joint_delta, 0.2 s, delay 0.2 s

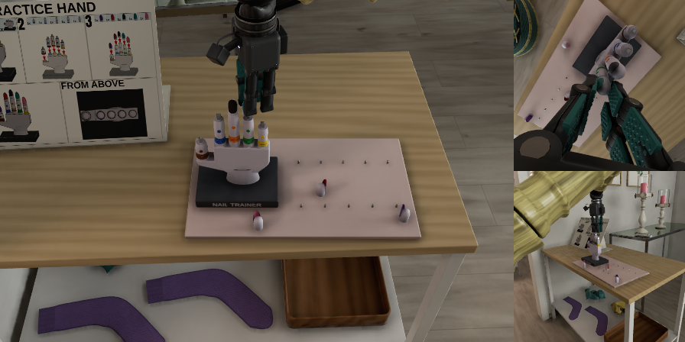R joints 128 22 53 84 -52 -76 -40, 828 -74 232, 0 1 -100, 100 -9 0, 17. Torso joints 483. Camera 156 228 869, 61 -27 -74, -42 -91 -1

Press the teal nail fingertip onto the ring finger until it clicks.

R494499494504498511505483
